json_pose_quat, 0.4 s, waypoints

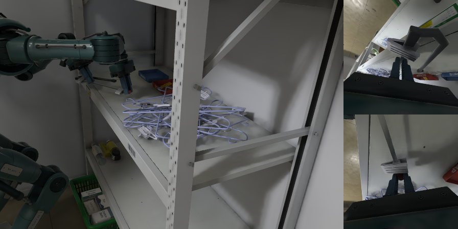R 465 -313 51, 7 -27 -96, 98 22 1, 15. L 419 -106 53, 13 -59 -80, 97 22 0, 7. Base. Camera -322 -1239 507, 69 59 -42, 67 -75 5
{"right": {"position": [0.465, -0.313, 0.051], "rotation": [0.112, 0.620, 0.772, -0.082], "gripper": 0.015}, "left": {"position": [0.419, -0.106, 0.053], "rotation": [0.249, 0.590, 0.741, -0.199], "gripper": 0.007}, "base": [0.000, 0.000, 0.000]}

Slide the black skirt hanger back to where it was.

{"right": {"position": [0.466, -0.320, 0.051], "rotation": [0.107, 0.618, 0.775, -0.075], "gripper": 0.000}, "left": {"position": [0.419, -0.113, 0.054], "rotation": [0.255, 0.590, 0.739, -0.202], "gripper": 0.000}}
